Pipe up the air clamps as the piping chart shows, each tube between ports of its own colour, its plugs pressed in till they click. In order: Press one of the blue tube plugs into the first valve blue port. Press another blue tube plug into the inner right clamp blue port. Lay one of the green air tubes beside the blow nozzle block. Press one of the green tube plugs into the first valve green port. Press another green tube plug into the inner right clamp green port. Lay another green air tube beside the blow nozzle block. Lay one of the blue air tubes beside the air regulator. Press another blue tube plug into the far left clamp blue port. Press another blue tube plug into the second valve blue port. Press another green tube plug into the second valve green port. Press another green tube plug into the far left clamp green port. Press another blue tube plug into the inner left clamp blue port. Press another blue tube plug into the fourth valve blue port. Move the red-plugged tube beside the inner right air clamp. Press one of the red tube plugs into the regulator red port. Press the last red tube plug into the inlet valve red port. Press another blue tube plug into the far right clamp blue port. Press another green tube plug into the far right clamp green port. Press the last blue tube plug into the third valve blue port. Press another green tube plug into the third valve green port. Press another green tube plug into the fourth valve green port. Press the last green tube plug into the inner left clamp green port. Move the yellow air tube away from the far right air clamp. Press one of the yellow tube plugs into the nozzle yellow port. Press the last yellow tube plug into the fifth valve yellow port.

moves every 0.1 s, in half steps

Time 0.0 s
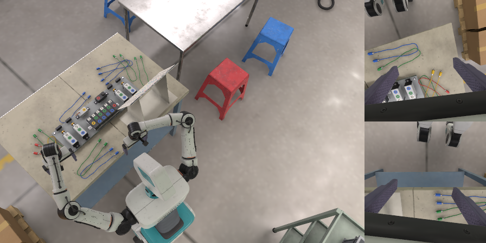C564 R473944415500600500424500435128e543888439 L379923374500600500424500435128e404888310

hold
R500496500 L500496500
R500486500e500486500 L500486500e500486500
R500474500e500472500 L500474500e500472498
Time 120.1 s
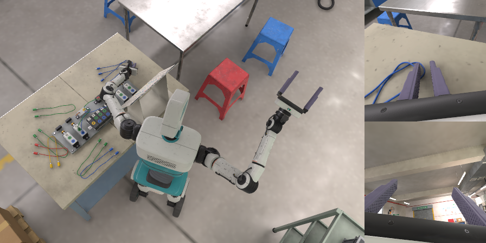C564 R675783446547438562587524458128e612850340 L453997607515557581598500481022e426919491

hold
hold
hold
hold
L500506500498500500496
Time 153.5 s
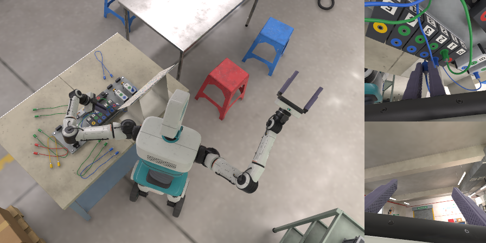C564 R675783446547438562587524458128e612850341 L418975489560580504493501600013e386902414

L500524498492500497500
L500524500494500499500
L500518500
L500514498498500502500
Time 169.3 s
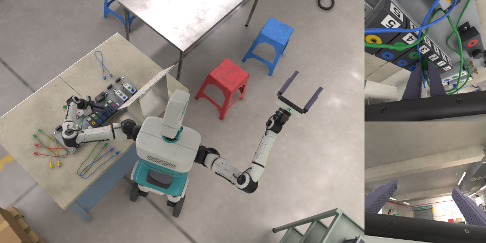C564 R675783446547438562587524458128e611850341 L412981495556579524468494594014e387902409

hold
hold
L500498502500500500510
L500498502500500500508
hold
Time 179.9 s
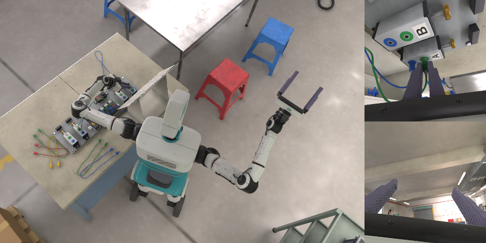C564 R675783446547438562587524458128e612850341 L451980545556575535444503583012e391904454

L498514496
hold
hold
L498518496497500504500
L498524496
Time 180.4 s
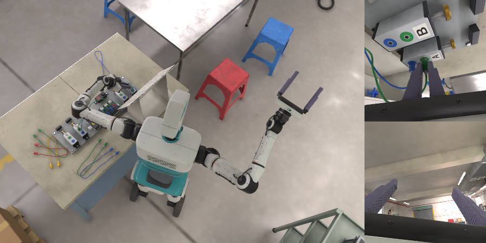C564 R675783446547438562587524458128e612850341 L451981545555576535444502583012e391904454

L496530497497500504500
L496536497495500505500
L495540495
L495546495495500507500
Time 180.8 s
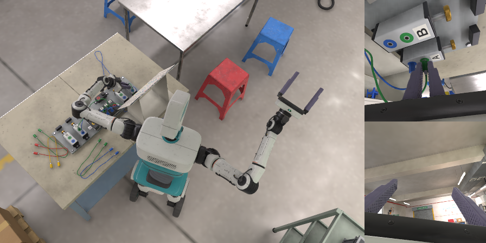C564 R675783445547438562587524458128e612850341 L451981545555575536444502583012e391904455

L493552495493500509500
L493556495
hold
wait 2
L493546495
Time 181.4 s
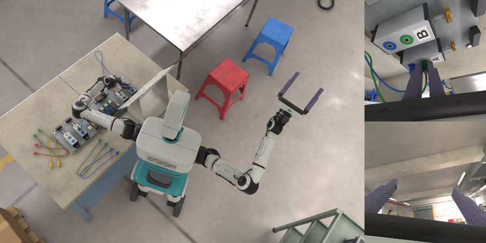C564 R675783445547437562587524458128e612850341 L451982545555576536444501583012e392905455

L496530497495500505500
L498514496496500500500
L498504498498500498500
L500496498
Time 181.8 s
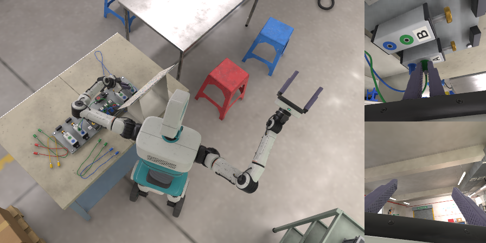C564 R675783446547438562587524458128e612850341 L451982545555575536444502583012e391904454

L500494498
hold
hold
L500498498500500500500
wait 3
L500500500
hold
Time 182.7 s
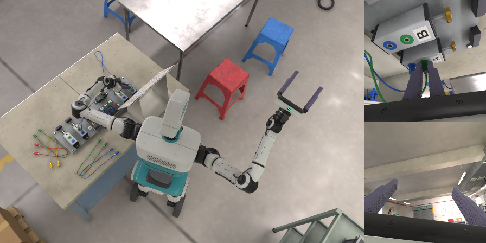C564 R675783446547438562587524458128e612850341 L451982545555576536444502582012e391904454

hold
hold
L500500500500500500510
hold
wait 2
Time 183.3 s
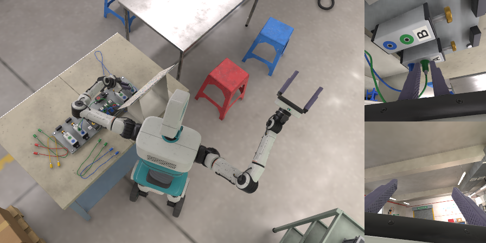C564 R675783446547438562587524458128e612850341 L451982545555576535444502583022e391904454

hold
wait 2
L489482493
L473456481500502498500
L456432471
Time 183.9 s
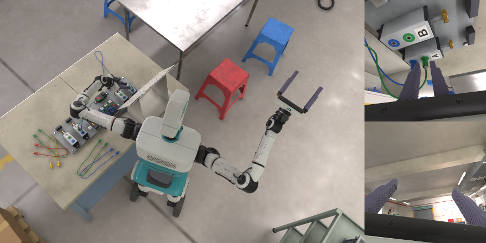C564 R675783446547438562587524458128e612850341 L447976542556575535444503583022e390900452

L445416464500500500500
L438410467496494500500
L432410474488484499500
L430434507480472500500
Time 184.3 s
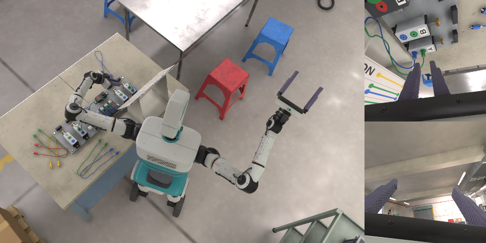C564 R675783446547438562587524458128e612850341 L433957536552577536437507577022e389886441

L434468550476464501500
L443496576474456499500
L449508579474452501500
L452510572474450503500
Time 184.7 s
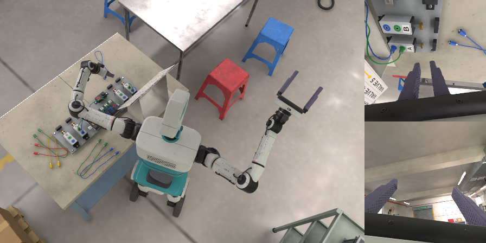C564 R675783446547438562587523458128e612850341 L420955551540585535416519550022e390895451

L453510564474448503500
L453516558474446505500
L452524556473446511500
L452538548472446518500
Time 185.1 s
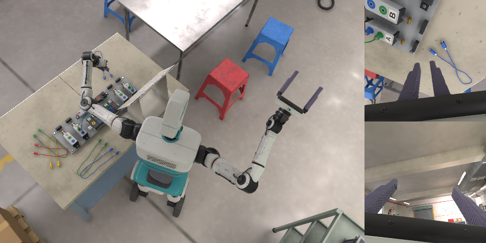C564 R675783446547438562587524458128e612850341 L410959563523593529403522509022e400915469

L455552540473446524500
L463560529477450527500
L478560519485458528500
L489556511493472523500
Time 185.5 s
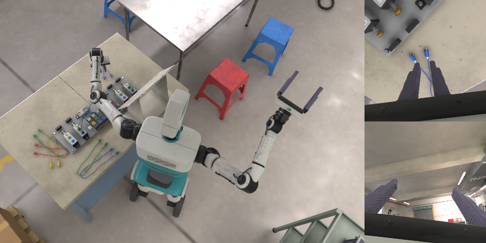C564 R675783446547438562587524458128e612850341 L403972568498598517404503473022e412917482

L497550506
L498534502
L500514500500500500500
hold
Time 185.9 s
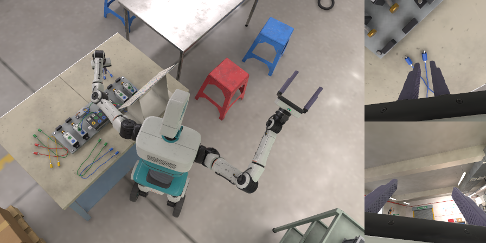C564 R675783446547438562587523458128e612850341 L403978568495599516405500470022e414920483

hold
L500504502500502500507
L499528506
L497554510500502500500
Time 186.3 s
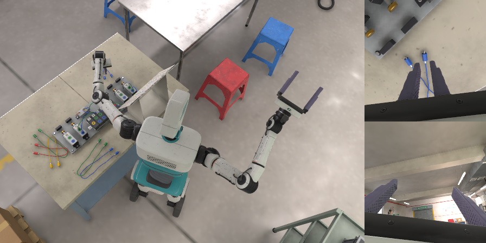C564 R675783446547438562587524458128e612850341 L403982569495599516404500471022e415920483

L499566510500504500500
L497562508
L497552506500502502500
L499542506500502502500
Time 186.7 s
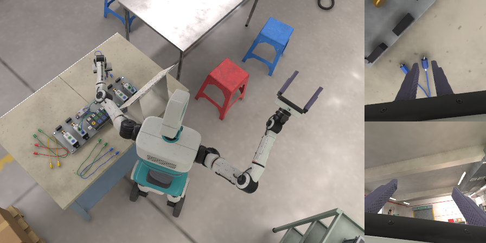C564 R675783446547438562587524458128e612850341 L402995571495599516404500473029e420924486

L499532504
L500524502
L500514502
L500508502
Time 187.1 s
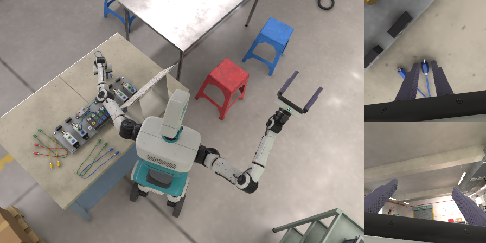C564 R675783446547438562587524458128e612850341 L402999571495599516404500474029e423925487

hold
hold
hold
L500504502500500500471
hold
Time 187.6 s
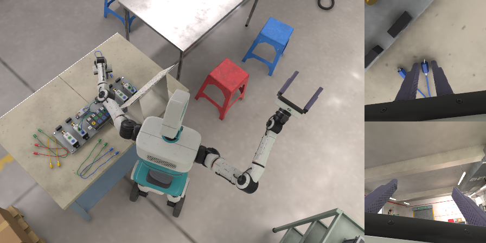C564 R675783446547438562587524458128e612850341 L402999571495599516404500474029e423925488

hold
hold
L496504499
hold
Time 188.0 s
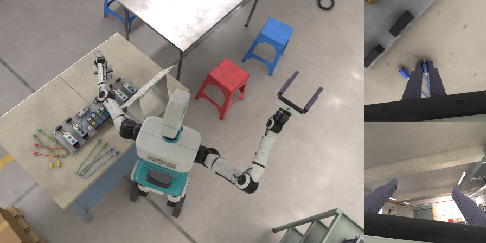C564 R675783446547438562587524458128e612850341 L403999572496599517403500474014e423925488

hold
hold
L496488499500502502500
L496462499500504504500
L485434496503510508500e459480477
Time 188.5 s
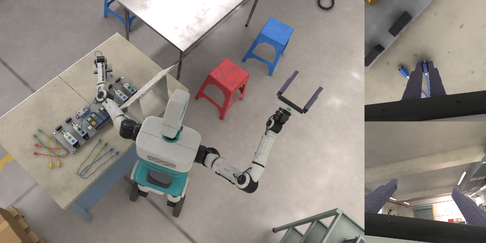C564 R675783446547438562587523458128e612850341 L402996571494598517403499475014e421924486

L462418489506520515500
L439414481504526520500
L423412479502524518500
L413410478500520514500
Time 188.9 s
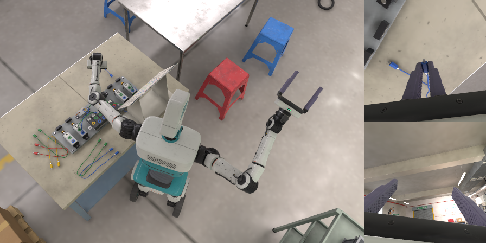C564 R675783446547438562587523458128e612850341 L390977568485596522401486491014e409918479

L409412477500518514500
L408414473499516512500
L407416467497516512500
L409420461497516512500
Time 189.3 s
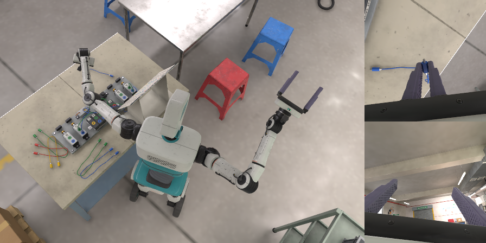C564 R675783446547438562587524458128e612850341 L370958562479595524403478505014e405910475

L408426453497516512500
L408434443497518512500
L409440433497518512500
L414450424495518511500
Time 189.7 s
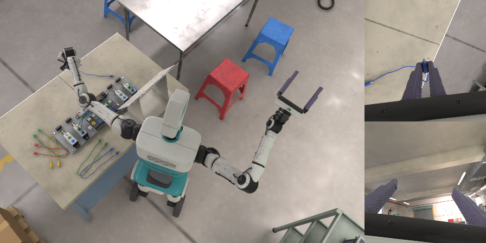C564 R675783446547438562587523458128e612850341 L350943550474593525407469518014e399904468

L419462413495518509500
L426474406495518509500
L433486399493518509500
L447498396493518505500e465464399
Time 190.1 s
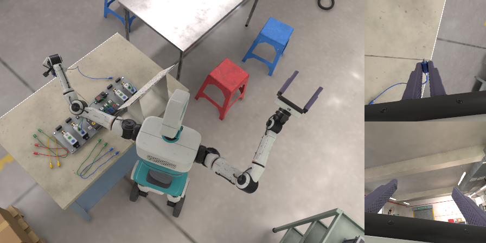C564 R675783446547438562587523458128e612850341 L334937529471592525412464532014e390898452

L459512394492518501500e476466400
L473530395492516497500e483474407
L485544397491514493500
L498556400491514489500
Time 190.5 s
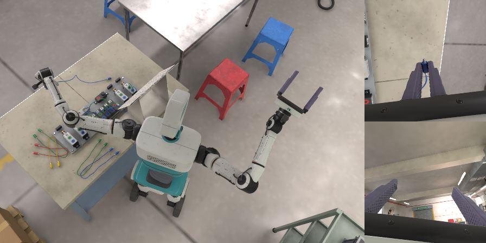C564 R675783446547438562587523458128e612850341 L327943506475594523417467545014e386892430

L510566404492514487500
L519576407492514483500
L521582411489516477500
L521588421489518473500
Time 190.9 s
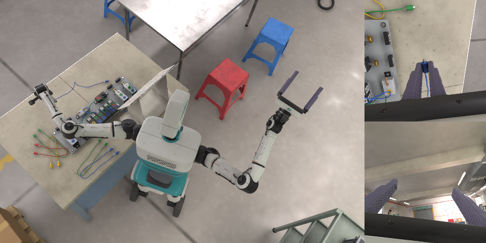C564 R675783446547438562587524458128e612850341 L330959486489598519419480556014e387894416

L518594431490522471500
L510598448493528473500
L503600471494530481500
L497594488495526491500
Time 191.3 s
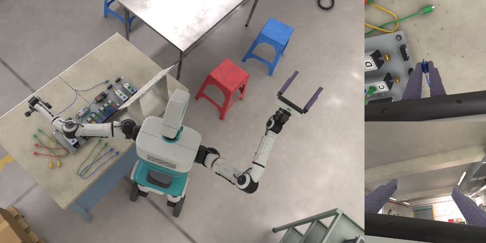C564 R675783446547438563588523458128e612850341 L333980474512598513430499571014e386903423

L493586493498516498500
L493574493
L495560493498502502500
L497540494
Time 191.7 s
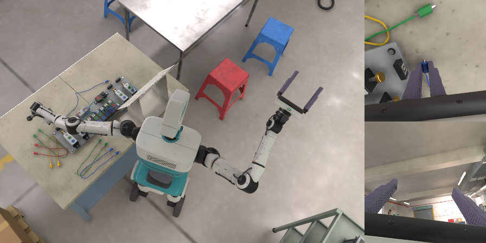C564 R675783446547438562588523458128e612850340 L332997473514598511435500576014e386911431

L498518498
hold
hold
hold
hold
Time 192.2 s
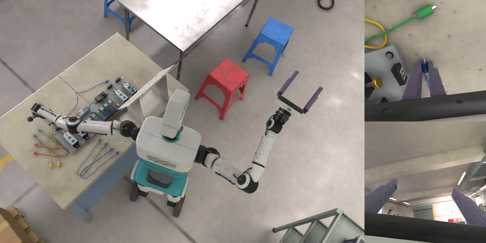C564 R675783446547438562587524458128e612850341 L331999473513599511436500576014e387912433

L500500498500490500516
L500498498500480500500
L500498500500472500500
L500498502498470502500
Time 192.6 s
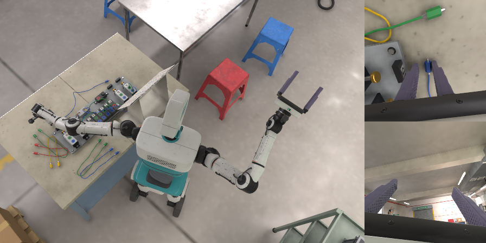C564 R675783446547438562587524458128e612850341 L331999473511599513424500565030e386911429

L500500500487478512500
L500500500472488522500
L500498502459496531500
L502496502450500536500
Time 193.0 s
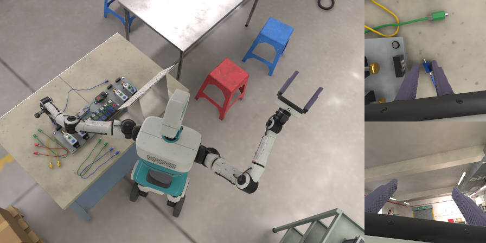C564 R675783446547438562587524458128e612850341 L331998473492599490419500559030e386904429

L500496500446500539500
L498494498444498539500
L498494498444498539500
L498494498448500539500
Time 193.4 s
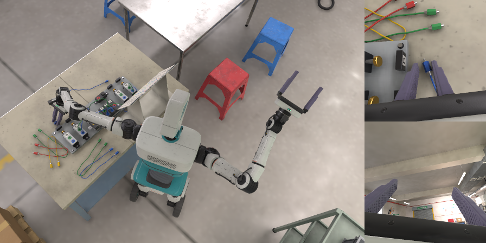C564 R675783446547438562587524458128e612850341 L331997473465580452419500559030e389904449

L500494500456500534500
L500496502465500526500
L502502502480500515500
L502508500
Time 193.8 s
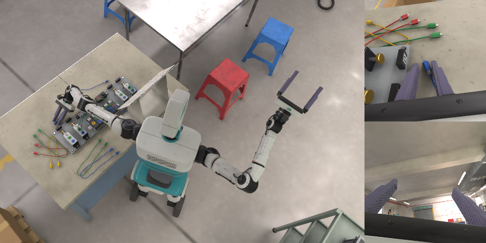C564 R675783446547438563587523458128e612850340 L331997473454561436419500559030e398912466

hold
hold
hold
L494500501
L490498503
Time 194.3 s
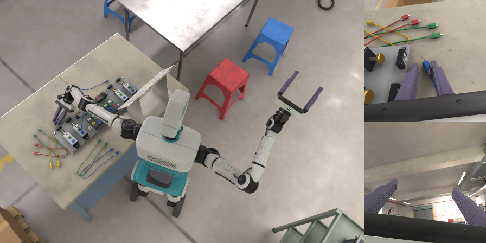C564 R675783446547438562587524458128e612850341 L331997473454561436419500559030e398913466

L492500503
L498504502500500500500
hold
L500504502
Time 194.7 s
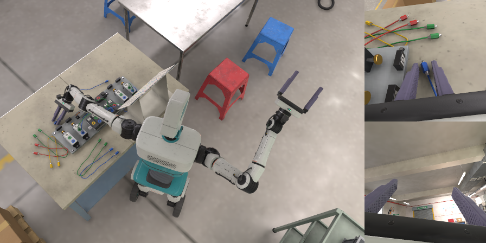C564 R675783446547438562587524458128e612850341 L330997473454561436419500558030e399914467

hold
hold
L500504502500500500470
hold
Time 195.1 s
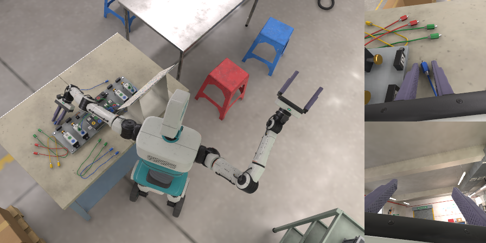C564 R675783446547438562587524458128e612850341 L330997473454561436419500558030e399914468

hold
L498504500
hold
hold
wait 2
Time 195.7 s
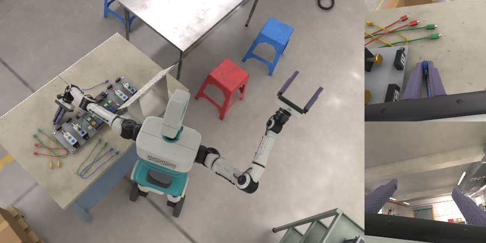C564 R675783446547438562587524458128e612850341 L330997473454561435419500558014e400914468

L498488500504502498500
L498462500503502496500
L499438508511504489500
L502428530521508477500
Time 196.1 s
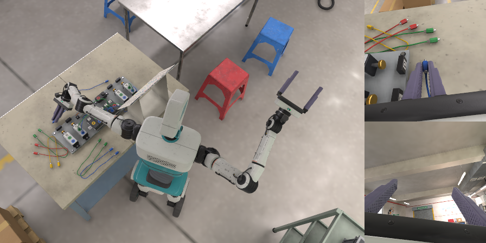C564 R675783446547438562587524458128e612850341 L330990475455565439420501560014e394907460

L502422552527512473500
L501416572525514477500
L506416584524516481500
L515418591524518485500
